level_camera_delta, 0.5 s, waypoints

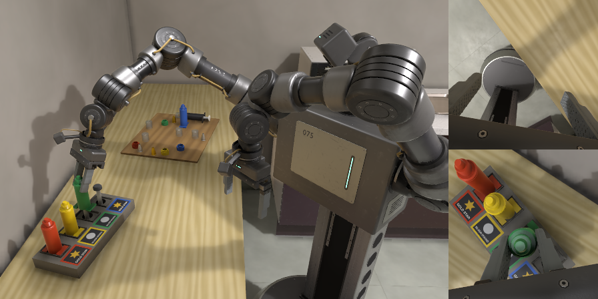R -406 592 829, -29 91 -29, -72 0 69, 34. L 56 528 683, 0 100 0, -65 0 76, 110. Base. Camera 742, 1 49 87, 100 -1 0

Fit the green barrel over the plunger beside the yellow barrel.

R500543501501502499466 L498501501499500500500 B500500500
